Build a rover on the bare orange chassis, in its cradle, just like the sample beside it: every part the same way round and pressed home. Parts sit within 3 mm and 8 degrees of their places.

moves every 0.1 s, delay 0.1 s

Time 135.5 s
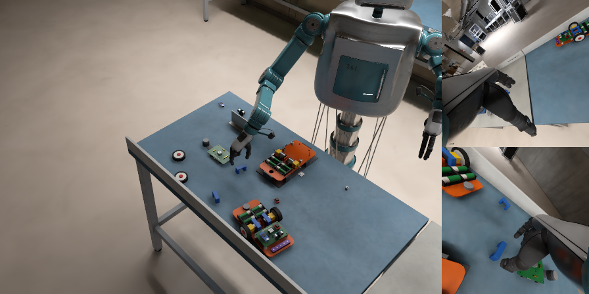C544 R521831571501600501413501450038t515510624i515583625m506543574e558786655 L681766525500600500538500592096t515512623i521394624m504394625e738768569

hold
R502508498
R504515496499500501500
R505518496m500500501
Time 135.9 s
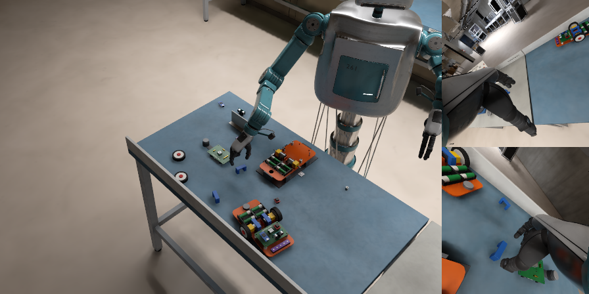C544 R522832571500600501413501450038t515510624i515583625m506543574e559786655 L681765525500600500538500592096t515512623i521394624m504394625e738768569

R504517498t500502500i500498500
R502513499t500505500i500495500m500501500
R501509499t500502500i500498500m500501500
Rt500506500i500493500m500500499
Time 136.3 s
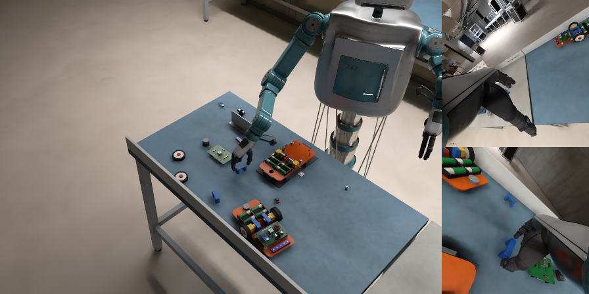C544 R523839570500600500413500450036t515512624i515581625m506543574e561788654 L681766525500600500538500592096t515512623i521394624m504394625e738768569

R500501500t500499500i500501500m500499500
hold
Rt500503500i500496500
Ri500495500
